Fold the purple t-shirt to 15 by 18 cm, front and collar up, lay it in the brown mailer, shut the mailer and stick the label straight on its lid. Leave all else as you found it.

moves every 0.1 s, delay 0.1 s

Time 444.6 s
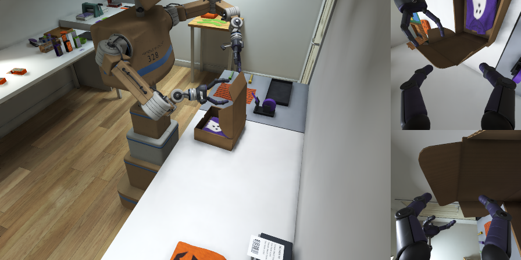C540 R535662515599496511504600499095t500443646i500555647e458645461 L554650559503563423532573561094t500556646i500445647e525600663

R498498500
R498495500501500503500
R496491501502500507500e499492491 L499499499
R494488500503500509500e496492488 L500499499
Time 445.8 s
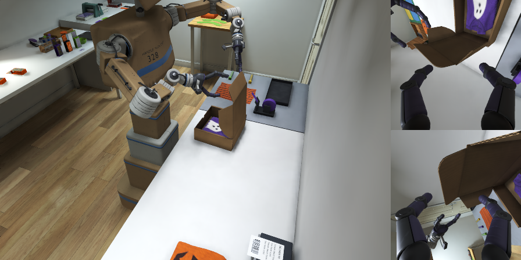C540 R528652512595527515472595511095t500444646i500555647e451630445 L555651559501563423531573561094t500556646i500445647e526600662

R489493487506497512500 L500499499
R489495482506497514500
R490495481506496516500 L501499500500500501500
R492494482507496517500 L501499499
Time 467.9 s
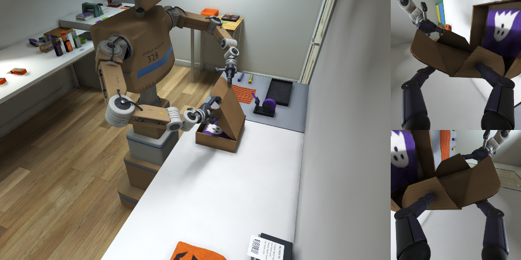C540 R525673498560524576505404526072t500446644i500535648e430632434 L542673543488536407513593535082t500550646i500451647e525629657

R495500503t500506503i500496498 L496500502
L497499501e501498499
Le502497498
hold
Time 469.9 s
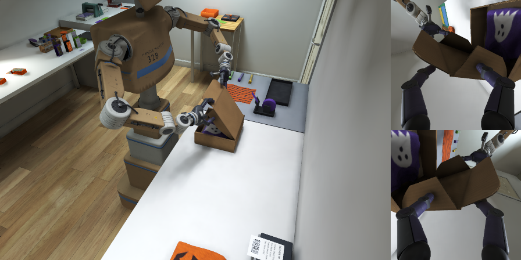C540 R518677501561520576492405531070t500447646i500533647e426634433 L535677546489528405524594525083t500550646i500451647e522633661

R491508504498499494500 L491507503498501494500
R491508504497499493500 L490507503497501494500
R491508504497498493500 L491508503497501494500
R492508503497498494500 L491508503498501494500t500499501
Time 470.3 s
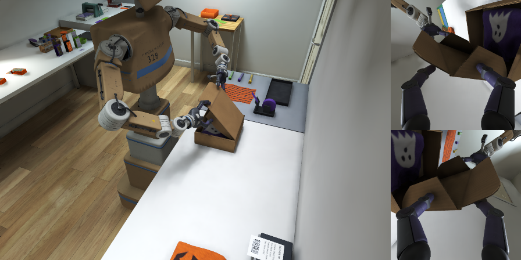C540 R515681502562517577483408535070t500447646i500533647e424636434 L532680547490526404533592522083t500550645i500451647e520636663

R492509503498498494500 L491508502498501494500
R492508503498499494500 L492508502498501494500
R493507503497499494500 L492508502498502494500
R494507503497498495500 L493507502498502495500
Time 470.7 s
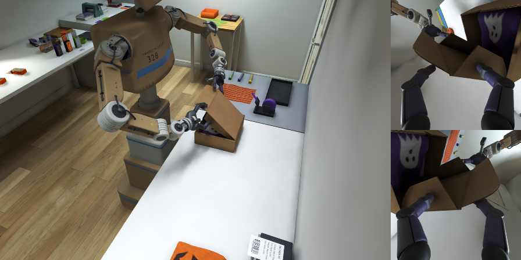C540 R512684503562515577474411537069t500447646i500533647e423639435 L529684548491525404541589519083t500550646i500451647e519638663

R495507503498498496500 L494506501498501496500
R495506503498499496500 L494506501499501496500
R495505502498499496500 L495505501499501496500
R496504502499498497500 L496504501499501497500
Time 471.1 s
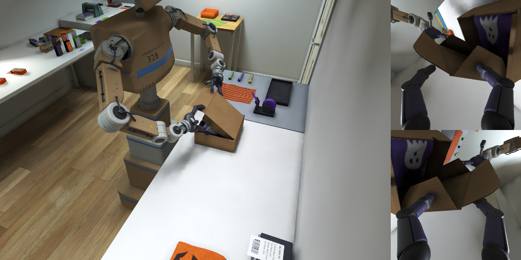C540 R510687504561514578468414540069t500447646i500533647e423641436 L527687549491524403547587517083t500550646i500451647e518640663

L497502500
R499501501499499499500 L497501500500501499500
R499500501
R499499501
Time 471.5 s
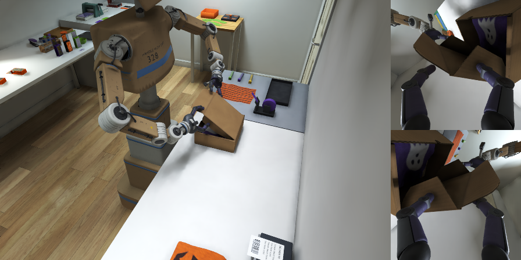C540 R509689504560514579466415541069t500447646i500533647e423641436 L526689549490524403550585516083t500550646i500451647e517641663

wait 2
R499498501499501501500 L500498502t500499500
R499498500497502501500 L501497504501500500500
R498498500495503502500 L503496505
R497497499494504503500 L503495506502500500500t500500499
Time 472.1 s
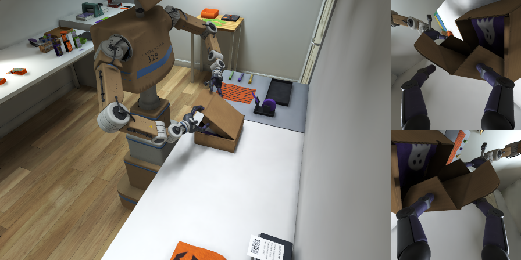C540 R509689504561517577467416544069t500447646i500533647e422641435 L526688550490525404550585517083t500550646i500451647e517640664

R496497499493505503500 L504495507
R497497499492505503500 L504496507502500500500
R497498500493504502500t500506500i500502499 L503497506
R497498500494503501500t500509500i500504499 L502497505502500500500t500500501
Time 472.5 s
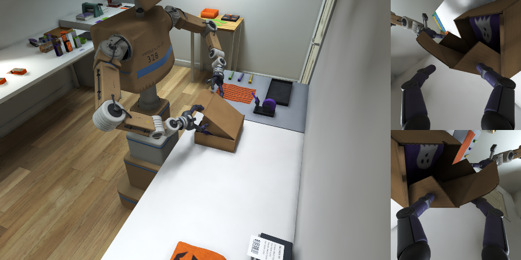C540 R508688503565527571475420554068t500448646i500532647e420637433 L528687552491527404550585519083t500550645i500451647e517638666

R498499500t500512500i500505499
Rt500510500i500504499 L500498502
Rt500505500i500501500
Rt500497500i500496500
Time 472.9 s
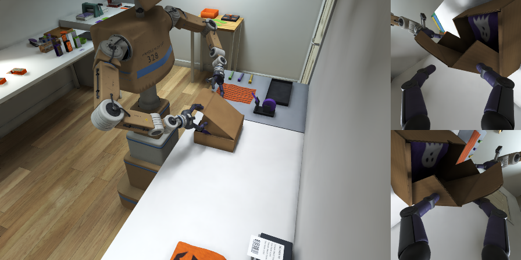C540 R508688503566530568476422558063t500459646i500539646e419635433 L529687553490529405550584520083t500550646i500451647e518637667

hold
hold
L499498500
hold
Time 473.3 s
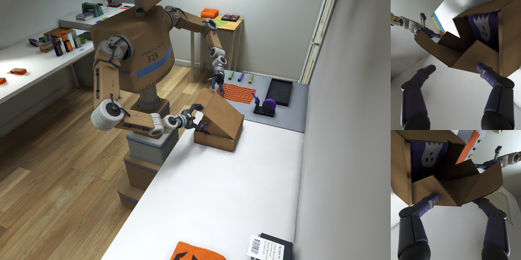C540 R508688503566530569476422558065t500456646i500537646e419635433 L529687554490529405550584520083t500550646i500451647e518637667

hold
L500499500
hold
hold
R499499501500500501500 L502496501502499500500t500495500i500505500
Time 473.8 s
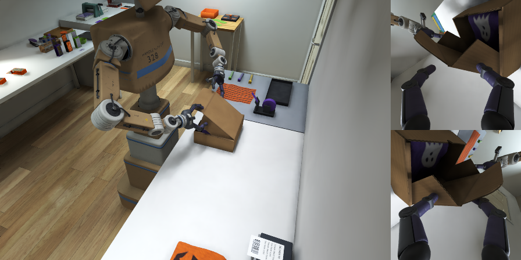C540 R508688503566530569476422558065t500456646i500537646e419635433 L529687553490529405550584520083t500550646i500451647e518637666

R498499501499501501500 L505494501504499500500
R498499501499501501500 L508493501506499500500i500505500
R498500501499501501500t500495500i500497500 L509493500507499500500i500505500
R498500500499501502500t500496500i500495501 L509494498507499500500t500499500i500505500
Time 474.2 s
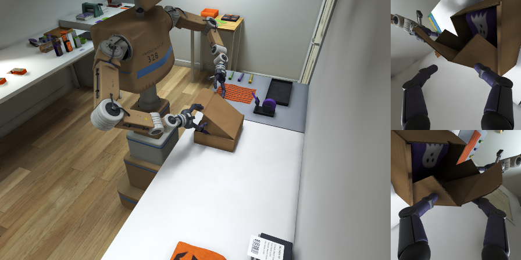C540 R508688503567532568478422558065t500455646i500537646e419635432 L532685554492534406549583526073t500545646i500455647e519634667

R498500500i500493501 L509494496507499500500t500504500i500505500
R499500500499501501500i500491501 L505496498505499500500i500505500
Ri500491500 L502497499t500503500i500505500
Ri500493499 Li500505500
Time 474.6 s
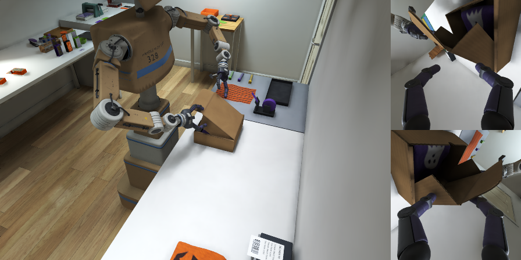C540 R507689503567534566480422559064t500452646i500533648e419635432 L535684553493542410548581534071t500549646i500461647e521631665

Ri500496497 Li500505500
Ri500500497 Li500505500
Ri500504497 Li500505500
Ri500508498 Li500505500
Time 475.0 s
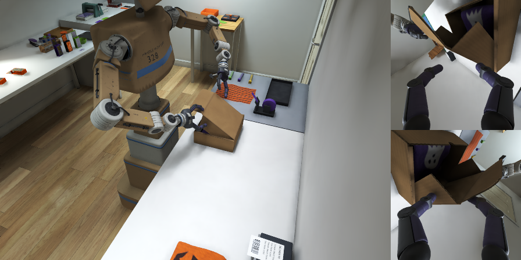C540 R508689503567534566480422560063t500452646i500531645e419635432 L535684553493542410549581534066t500549646i500466647e521631665

Ri500509500 Li500505500
Ri500504502 Li500505500
R499498501i500500503 Li500505500
Ri500496502 Li500505500
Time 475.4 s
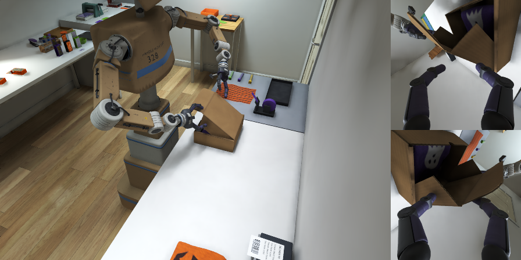C540 R507689503567534566480422560071t500452646i500539645e419635432 L535684552493542410549581534060t500549646i500472647e521631665

Ri500493501 Li500505500
Ri500491500 Li500505500
Ri500489500 Li500505500
Ri500489499 Li500505500
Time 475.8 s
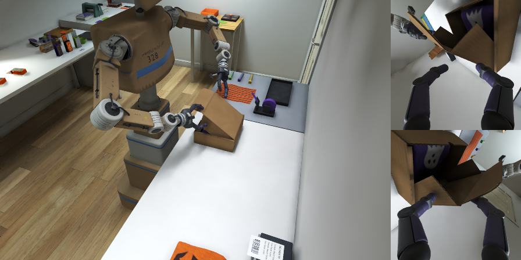C540 R507689503567534566480422560066t500452646i500534647e419635432 L535684553493542410549581534054t500549646i500478647e521631665

Li500505500
Ri500496498 Li500505500
Ri500502498 Li500505500
Ri500507498 Li500505500
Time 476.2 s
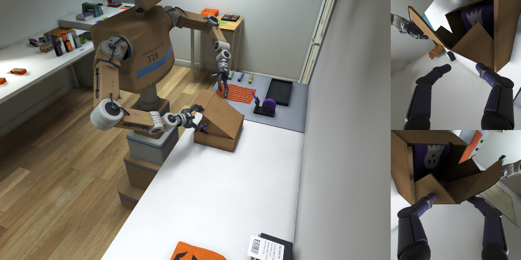C540 R508689503567534566480422560061t500452646i500529646e419635432 L535684553493542410549581534049t500549646i500483647e521631665

Ri500511498 Li500505500
Ri500510500 Li500505500
Ri500504501 Li500506500
Ri500498502 Li500506500
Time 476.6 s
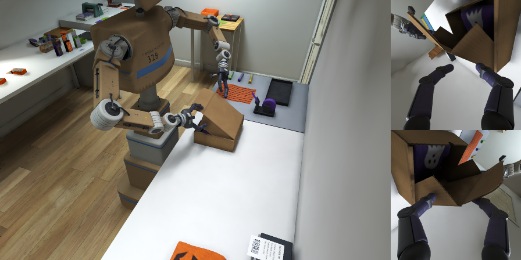C540 R508689503567534566480422560071t500452646i500539645e419635432 L535684552493542410549581534043t500549646i500489647e521631665

Ri500495501 Li500506500
Ri500493501 Lt500495500i500504498
Ri500490501 Lt500487499i500514493
Ri500487501 Lt500495500i500501500
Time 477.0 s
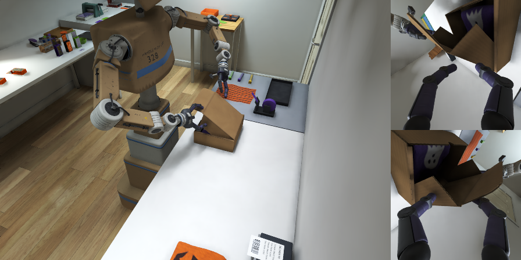C540 R507689503567534566480422560069t500452646i500537647e419635432 L535684552493542410549581534034t500546646i500496646e521631665

Ri500487500 Lt500495500
Ri500490499 Lt500495500
Ri500497498 Lt500495500
Ri500504497 Lt500495500
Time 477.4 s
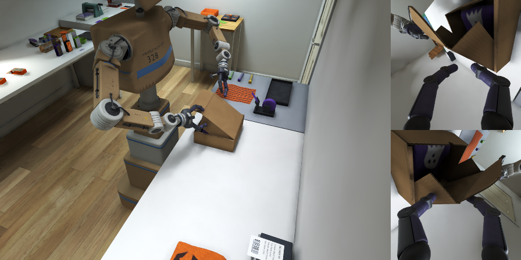C540 R508689503567534566480422560059t500451646i500527647e419635432 L535684553493542410549581534024t500537646i500496646e521631665

Ri500510497 Lt500495500
Ri500516497 Lt500495500
Ri500510500 Lt500495500
Ri500504502 Lt500495500
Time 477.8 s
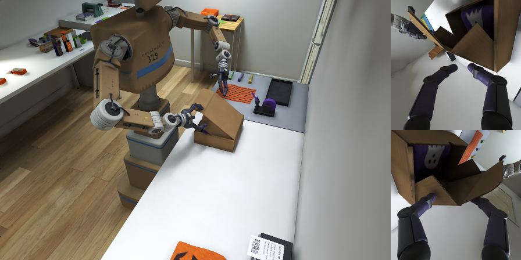C540 R508689503567534566480422560070t500451646i500538644e419635432 L535684552493542410549581534019t500532646i500496646e521631665

Ri500496503 Lt500495500
Ri500494502 Lt500495500
Ri500490501 Lt500495500
Ri500487500 Lt500495500
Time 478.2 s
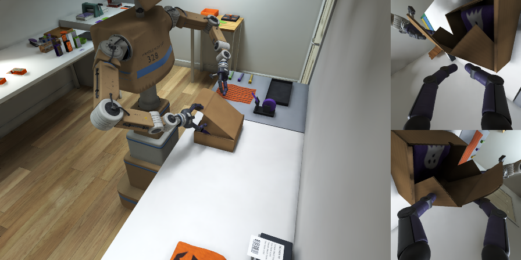C540 R507689503567534566480422560071t500451646i500539647e419635432 L535684552493542410549581534013t500525646i500496646e521631665

Ri500484499 Lt500495500
Ri500486498 Lt500495500
Ri500491498 Lt500495500
Ri500500498 Lt500495500
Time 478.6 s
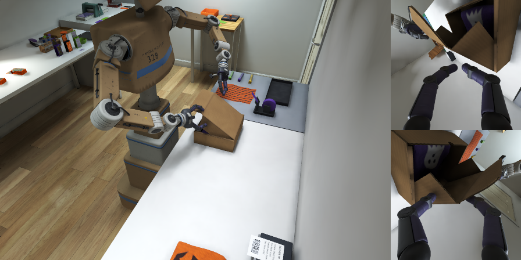C540 R508689503567534566480422560058t500451646i500526647e419635432 L535684553493542410549581534006t500519646i500496646e521631665

Ri500509499 Lt500495500
Ri500516499 Lt500495500
Ri500516500 Lt500495500
Ri500511501 Lt500495500
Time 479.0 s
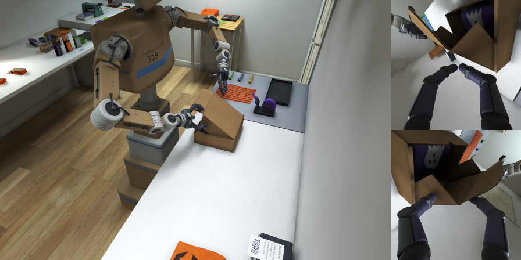C540 R508689503567534566480422560068t500451646i500536645e419635432 L535684552493542410549581534000t500513646i500496646e521631665

Ri500502502 Lt500495500
Ri500495501 Lt500494500
Ri500492500 Lt500495498i500507497
Ri500487499 L502498500502500500500t500490495i500516492
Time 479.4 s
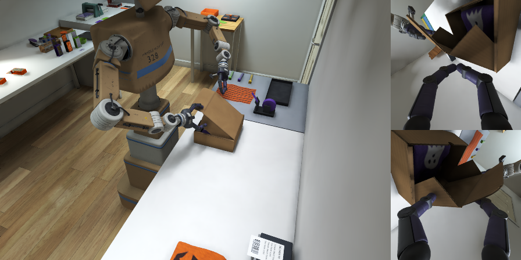C540 R507689503567534566480422560073t500451646i500541647e419635432 L535684552493542410549581534000t500508647i500494647e521631665

Ri500482498 L505497499504499500500t500497498i500507497
R498500500i500480498 L507496497506499500500
R498500500499501500500i500484498 L507496495507499500500
R497500500i500493500 L509496493508499500500i500505498
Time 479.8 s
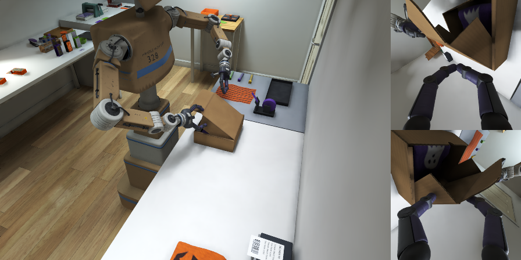C540 R507689503567534566480422560058t500451646i500526646e419635432 L538683552494548412548578539000t500508646i500496647e523629663

R497500501499501501500i500505501 L510497493509499500500t500497498
R497501501499501501500i500517502 L512497491509498500500
R497500501499501500500i500526500 L512497489510498500500i500504498
R497500501499502500500i500520499 L512500483511498500500
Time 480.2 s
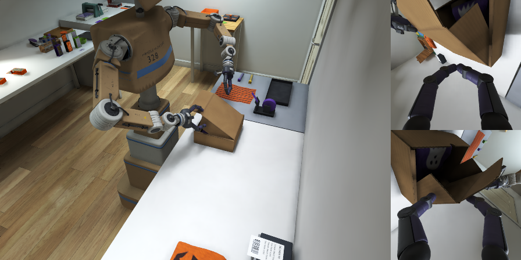C540 R507690503568536564482423561064t500451646i500532647e418635432 L543683548495558419547573549000t500509646i500496647e527625657

R497500501499502501500i500511498 L512503476511498500500
R497500501499502501500i500497499 L510508467511498500500t500497499
R497500501499501501500i500490500 L508511461512498500500
R497501501499501501500i500485501 L506514458512498500500
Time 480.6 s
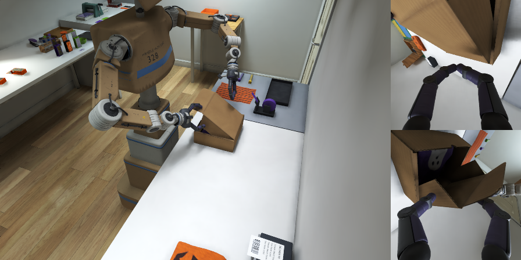C540 R506690503569537562485424563077t500451646i500545646e417635432 L548686537497570429545565561000t500509646i500496647e532622641

R497501500498502501500i500477500 L505516459512498500500
R497501501498502501500i500476499 L504516464511498500500
R497501501499502501500i500476497 L502515472510498500500
R497501502499502501500i500486498 L502513480507498499500
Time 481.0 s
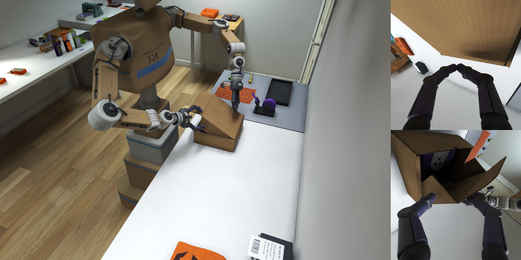C540 R505691503570539560487425564057t500451646i500525647e417635432 L550693521497581441543554572000t500509646i500496646e531620614

R497500502i500500499 L502513484506499499500
R497500502499501501500i500518500 L502512489504499499500t500498498
R498500501499502501500i500523500 L501511491503499499500
R498499502i500524500 L501511493503499500500t500498499i500503498
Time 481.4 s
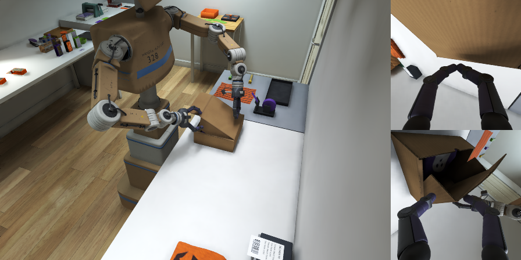C540 R504692503571541558490425566059t500451646i500527646e416635432 L551699514498585448542548577000t500509646i500496646e525621598

R498499502499501500500i500526498 L500510495503499500500
Ri500519499 L499509498
Ri500502501 L498508500502500499500
Ri500486502 L499504501
